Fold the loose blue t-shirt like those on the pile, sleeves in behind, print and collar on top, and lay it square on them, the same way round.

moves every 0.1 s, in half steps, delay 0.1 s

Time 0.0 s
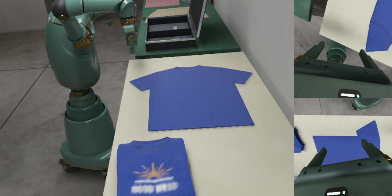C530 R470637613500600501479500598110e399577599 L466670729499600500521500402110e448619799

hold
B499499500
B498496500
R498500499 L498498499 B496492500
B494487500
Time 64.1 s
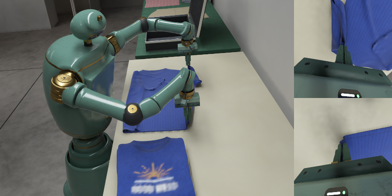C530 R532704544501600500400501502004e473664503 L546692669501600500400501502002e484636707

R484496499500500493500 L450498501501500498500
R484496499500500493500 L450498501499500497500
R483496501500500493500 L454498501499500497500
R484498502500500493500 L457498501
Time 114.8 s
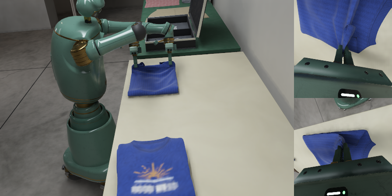C530 R467698691499594466502534594005e479626642 L522698688499592460502540592006e475658765

R499528516493498500500e494528532 L501528517490500501500
R500524514493500500500 L500524514490500501500
R499522513494500498500 L500522512491500499500
R498516511496500500500 L500518512494500498500
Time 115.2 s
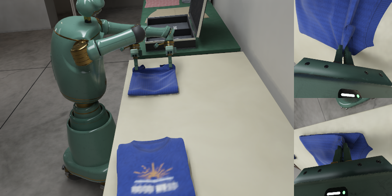C530 R467705695499591459501541591005e478631650 L522705692499588452502548588006e472664770

R498508506
R499502502498500499500
hold
R500498500
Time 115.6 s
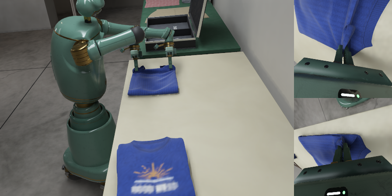C530 R467707697499591458502542591005e476632653 L522707694499587450502550587006e470666771

hold
R500500500 L498500499
R498502499502500501500 L498502499502500501500
R498502499503500499500 L498502499504500500500
R500500500503500499515 L500500500507500500504
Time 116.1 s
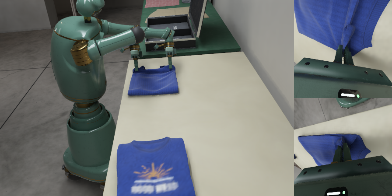C530 R467708697499591458501542591005e477633652 L522708693499587451502549587006e470666771

R499500502504500500505 L499500502507500500500
R498500503507500500516 L500498504507498500510
R498500503507500500500 L500498504507500500500
R498498503507500500519 L498498503507500500512
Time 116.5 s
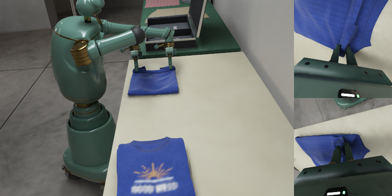C530 R467708697500593462502538593021e477633651 L522708694499590456501544590021e471665770

R500498504507500500500 L498500506510500499500
R500500507507500500500 L500498507510500499500
R498502511510500499500 L499498509513500499500e508480495
R499502513514500500500 L499502513517500499500
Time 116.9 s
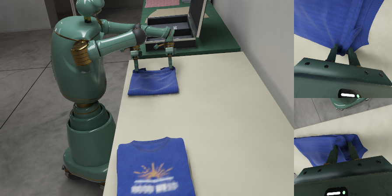C530 R467708699500595467502533595032e478634649 L522708695499593463502537593033e472663769

R500502519517500499500 L500502519519500500500
R501504524517500499503 L499504523521500501500
R499506528516500501500 L499504528522500500500
R499506528517500499500e504526493 L500504529522500500500
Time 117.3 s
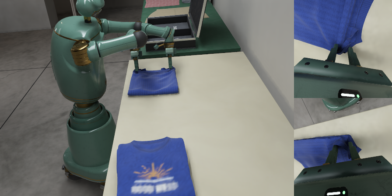C530 R467709703500598479502521598035e479636646 L522709700499597477502523597033e474659767

R499504528517500499500 L500502526520500499500
R499502523517500499500 L499502523519500500503
R499498521513500499500 L499496521514500500500
R499492516509500501503 L498492518510500499500
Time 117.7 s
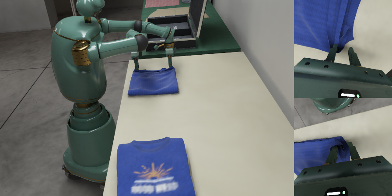C530 R467710709500600491502509600035e480641644 L522709706500600491502509600036e475656766

R499486513507500500500 L499486513507500500500
R499482513507500500500 L500480512507500500503
R500478512507500500500 L500478512507500500500
R499476509 L498476511
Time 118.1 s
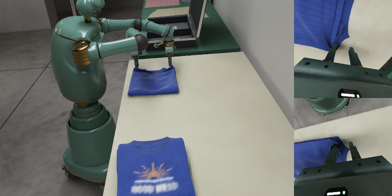C530 R467706712500600496502504600038e480641644 L522706709500600497502503600039e476653767

R499476509504500500500 L499474509504500500500
R499478509504500500503 L499476509504500500500
R498486503 L500484504
hold
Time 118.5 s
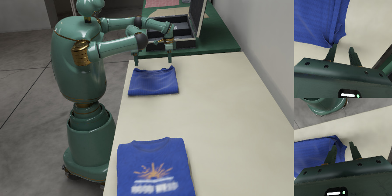C530 R467702714500600500502500600041e480638643 L522701711500600500502500600039e476649767

R500498500
hold
hold
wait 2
R499498480501500498504 L496500481500500500506
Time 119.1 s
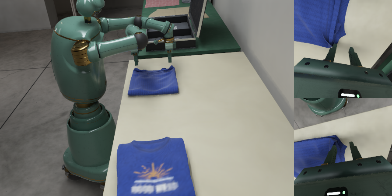C530 R467701714500600500502500600041e480638643 L522701711500600500502500600039e476648767

R500498460501500498510 L493498460500500500513
R501498443e512502448 L492496445
R501498436499500502509 L491498440501500498508
R502498427 L489498431
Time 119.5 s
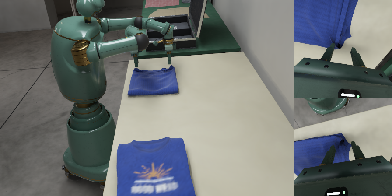C530 R467701708501600500502500600051e482638636 L521701705500600500502500600052e478648762

R502498423500500500510 L490496427500500500510
R502498420 L489496424
R502498420499500502511e498502422 L488498426500500500511
R501498425e494504425 L488498430
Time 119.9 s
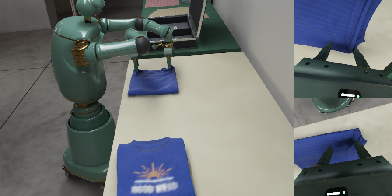C530 R468701690501600501502499600070e484636620 L519701688500600500502500600070e480647749

R500498433497500501511e492502435 L491498437500500500511
R501498443 L491498447
R502500456499500502508 L493500460498500499508
R501500472 L496500473
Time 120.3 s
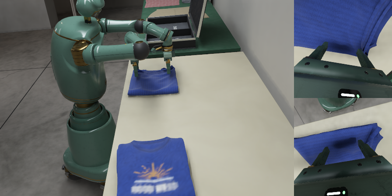C530 R469701676500600500502500600092e482637605 L517701675499600501502499600092e480647736

R500502486 L497502486
R499508494498500499500 L499508494
R498516499 L500516500
R498524499 L499524502
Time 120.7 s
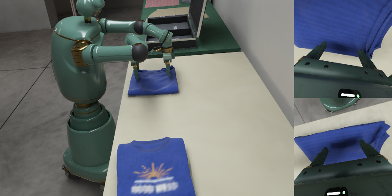C530 R469702671500600500502500600100e481638600 L517702670500600500502500600100e480647733

R498528499 L499528502
R500530500 L498528499
R499528502 L498526499
R497524501 L499524502
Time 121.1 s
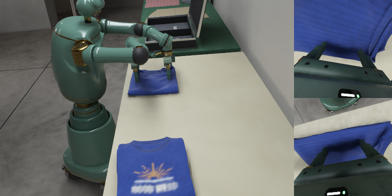C530 R469708671500600500502500600100e481642601 L517708670500600500502500600100e479651733

R499518502 L499520502
R500510500 L500510500
hold
hold
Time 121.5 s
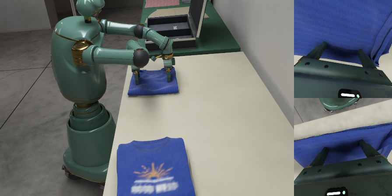C530 R469712671500600500502500600100e481645601 L517712670500600500502500600100e479654733

hold
hold
hold
R499500502
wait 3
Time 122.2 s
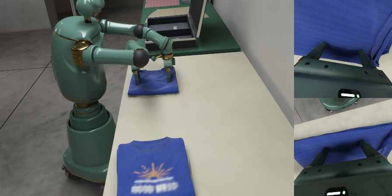C530 R469712671500600500502500600100e481645601 L517712670500600500502500600100e479654733

R498504499 L497504501
R498508499 L497508501
R500510500 L500508500
R500510500 L500508500
hold
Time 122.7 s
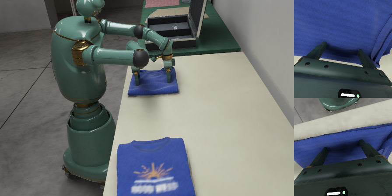C530 R469713671500600500502500600100e481646601 L517713670500600500502500600100e479654733

R500508500
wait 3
R499508497500496500500 L498506503502496501500
R499508494500492500500 L498506506502492501500
R499508490500488500500 L500504512500488500500
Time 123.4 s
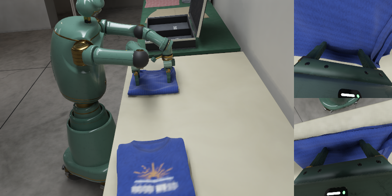C530 R469713671500600500501500600100e481646601 L516713670500600500501500600100e479655733

R500508486499484502500 L499504516500484500500
R499508483499482502500e493518481 L498504518502482501500
R500508481499480502500 L497504515502480501500e502492516
R500508481498480499500 L497504515500482500500e501492520
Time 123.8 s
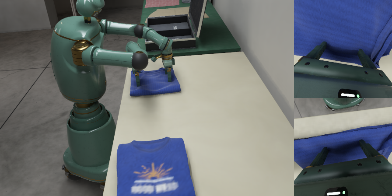C530 R469713668500600501489499599100e480648598 L516713673500600500489500599100e479654736

R499508483498482499500 L496504517500484500500
R499508487499486502500 L496504514502486501500
R500508488499490502500 L498506511502488501500
hold
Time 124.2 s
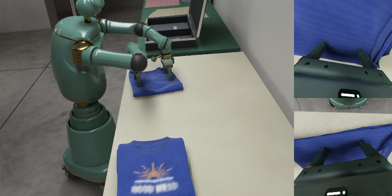C530 R469713666500600501477499597100e479649595 L515713676500600500478500598100e480653739

hold
L499504502
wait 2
R500508493499494502500 L500506504502494501500
R501508491497490501500 L497504508502490501500
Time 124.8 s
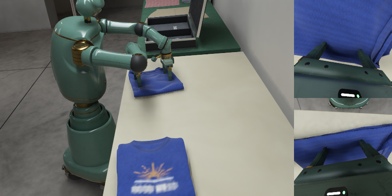C530 R469713665500600501476500597100e479649594 L515713676500600500476500597100e480653740

R500508488497488501500 L495504511500488500500
R501508487500486500500 L494506513500486500500
R503508485500484500500 L494504513502484501500
R502508482497482501500 L493504515502482501500
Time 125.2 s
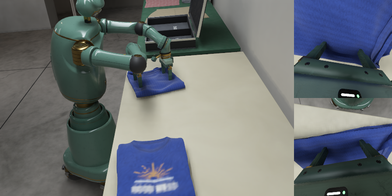C530 R469713664500600501468499595100e478649592 L515713678500600499469501595100e480652742

R504508483497482501500 L492506516500482500500
R504508483497480501500 L489504517500480500500
R503508481497478501500 L486504517502478501500
R503508481499476502500 L484504518502476501500
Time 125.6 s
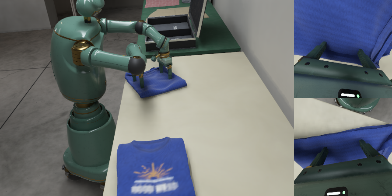C530 R470713660500600500454500589100e476650589 L512713682501600500454501589100e480651746

R503508481499476502500 L482504517499476502500
R501508479498476499500 L481504519499474502500
R501508479498474499500 L476504518502474501500
R503508481497472501500 L475504517502472501500
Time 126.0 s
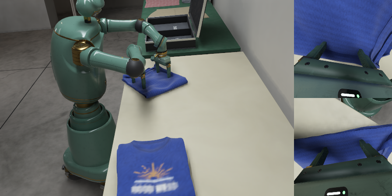C530 R471713657501600501439500580100e474651585 L509713685501600500439501579099e480650751

R503508481497472501500 L473504516499472502500
R505508482497472501500 L469504518499472502500
R505508482497472501500e488516485 L468504517502472501500
R502508482497470501500 L465504513502472501500
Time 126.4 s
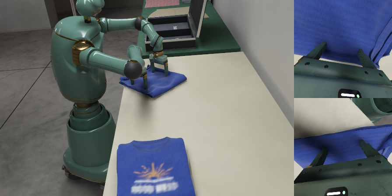C530 R472713653500600500424500565100e472652581 L503713689501600500424501565099e479648756

R501508484498472499500 L464504512499472502500
R503508485498472499500 L462504514499472502500
R503508485497472501500 L462504514501472503500
R501508487497472501500 L462504511502472501500
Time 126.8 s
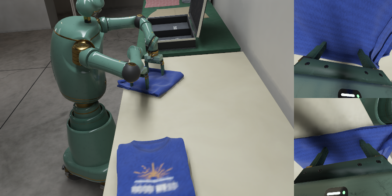C530 R472713650500600500413500549100e470653578 L495713692500600500413501549099e478645761

R502508489498472499500 L461504508500474500500
R502508489498474499500 L460504507499474502500
R501508491498476499500 L460504507501474503500
R500508493500476500500 L461504506502476501500
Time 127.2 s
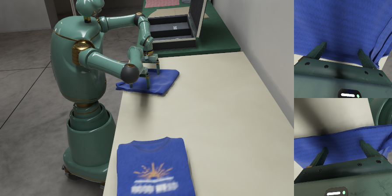C530 R473713649500600500405500531100e469654577 L487713694500600500405500531099e477643764

R500508493499476502500 L463504505500478500500
R499508494497478501500 L465504503499480502500
R499508497498480499500 L467504503499480502500
R499508497498480499500 L469504504500482500500
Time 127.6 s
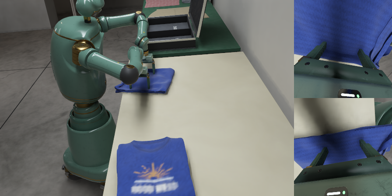C530 R473713648500600500401500516100e468655576 L480713694500600500401500516099e477641765

R498508496500482500500 L470504502502484501500
R497508498500484500500 L473504502501486503500
R498508499498486499500 L477504499499486502500
R498508499498488499500 L480504501500488500500
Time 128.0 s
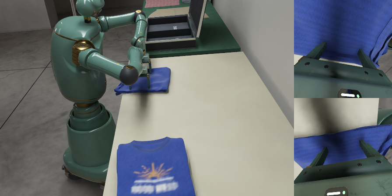C530 R472713647500600500400500504100e467655575 L474713695500600500400500504099e477639765

L487504501
hold
hold
hold
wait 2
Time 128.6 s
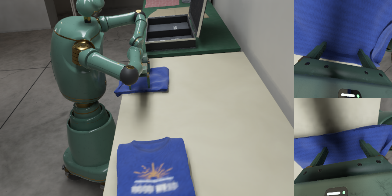C530 R472713648500600500400500501100e467656575 L472713695500600500400500500099e477639765

hold
hold
hold
hold
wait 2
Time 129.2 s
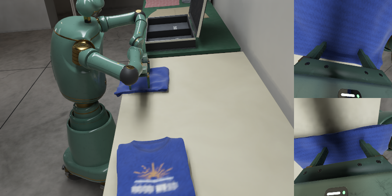C530 R472713648500600500400500501100e467656575 L472713695500600500400500500099e477639765

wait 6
R498506499
R498498499e497494501 L498496499e498484496
R499486497e494474501 L498482499e493468496
R498472499e490456501 L497468501e488456497
R498458499e489442502 L497456501e484446499
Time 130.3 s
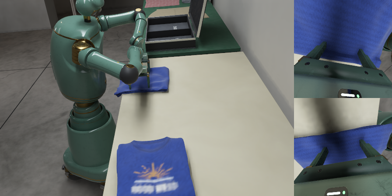C530 R472712647500600500400500500100e467653575 L473711695500600500400500500100e476635764

R498448499e489434502 L497448501499500497500e482440498
R498448499e489438502 L498448499e484444499
R500452500e489446502 L500454500e484450499
R499458502e489452502 L500460500e487456499
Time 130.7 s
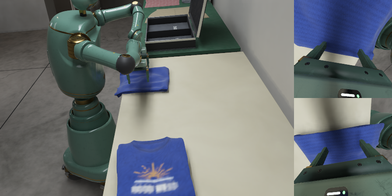C530 R472701647501600500400501500100e465639576 L472701695501600500400501500100e473623764

R497464501e489456502 L498462499e487460499
R498462499e489454502 L498462499e487458499
R500458500e489450502 L499458502e487456499
R500460500e489454502 L499460502e487458499
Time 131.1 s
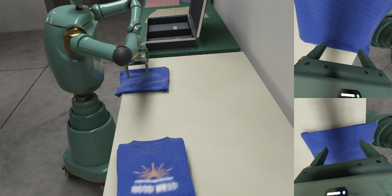C530 R472692647500600500400500500100e462629576 L472692695501600500400501500100e470613763

R500460500e489454502 L500460500e487460499
R500456500e491450503 L500458500e487456499
R497458501e491452503 L500458500e488456500
R497460501e491454503 L500458500e489458498
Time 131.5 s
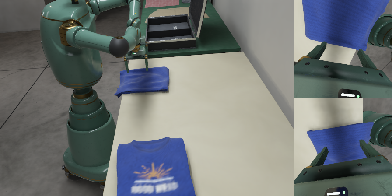C530 R472683647501600500400501500100e460618577 L472683695501600500400501500100e467603763

R500460500e491454503 L500458500e489458498
R500460500e492454502 L497462501e489460498
R500460500e493454503 L497462501501500503500e491462499
R500466500e493458503 L500466500e491466499
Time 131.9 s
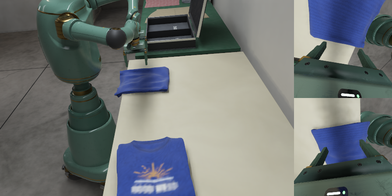C530 R472674647501600500400501500100e458608577 L472674695501600500400501500100e465594763

R500476500e492466505 L500474500e492472497
R500486500e495478504 L500486500e496482500
hold
R498500499499500502500
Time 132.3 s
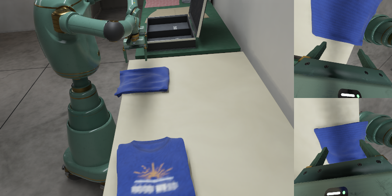C530 R472669647501600500400501500100e457601578 L472669695500600500400500500100e463588762

hold
hold
hold
B497500500
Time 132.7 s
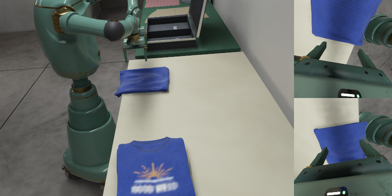C530 R472669647500600500400500500100e457601578 L472669695500600500400500500100e463589762

R500498500 B487498498
B473497496
B461495495
B451494494
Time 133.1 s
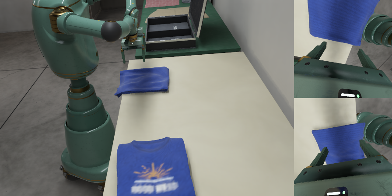C530 R467669646499600500400499501100e451600577 L468669694499600500400499501100e458588761

B444493493
B441493492
B442493493
B446494493
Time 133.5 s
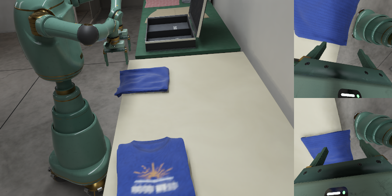C530 R442669641500600500400500503100e425600572 L444669688500600500400500503100e436588756

B453495494
B465496495
B478497497
hold
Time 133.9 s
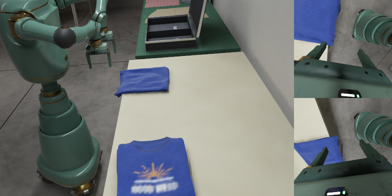C530 R421669637500600500400500505100e403600568 L423668684500600500400500505100e418588752

hold
hold
hold
hold
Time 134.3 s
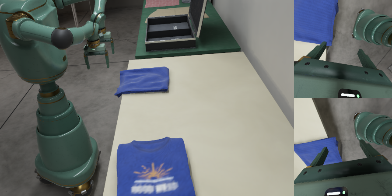C530 R420669636500600500400500505100e401600568 L422669684500600500400500505100e416588752

hold
hold
hold
hold
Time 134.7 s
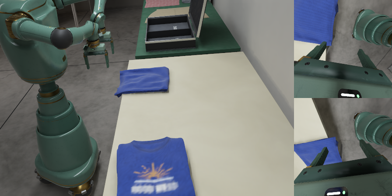C530 R419669636500600500400500505100e401600568 L422669684500600500400500505100e416588752

R499506502499500494500 L498506503500500496500
R498512503500500488500 L497512508500500488503
R497516505500498486500 L495516511500500486500
R497520508499500483503 L495518511499500483500
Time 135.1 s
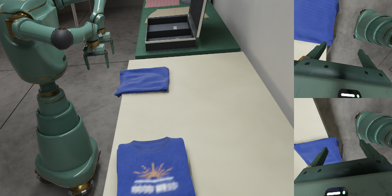C530 R419670637504600499400504505100e401601568 L422670685504600501400504505103e416589752

R496522509500500481500 L495520511499498480500
R496524509500498478500 L496524514499498480500
R497526508499498476500 L495526516498500477500
R497528508500500474500 L495528516499500476503
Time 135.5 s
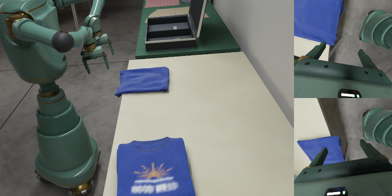C530 R419676638518598499402518504103e401606569 L421675687518598500402518504103e415591753

R496532509500498471500 L495530516498498473500
R498532511500498471504 L495532516500498471500
R498532511501498469500 L496532517501500469500
R498534511500498467500 L497534515499500468500
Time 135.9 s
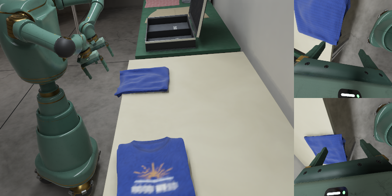C530 R418682640538593499407538503107e401613571 L420682691537593499407537503106e416596753

R500534512500498467500 L499534513499498468500
R501536510500500467503 L500536514499498468504e493568493
R503536509498498466500 L500536514500500467500e484586506
R503536509498498466500 L502538516498500466500e474596512
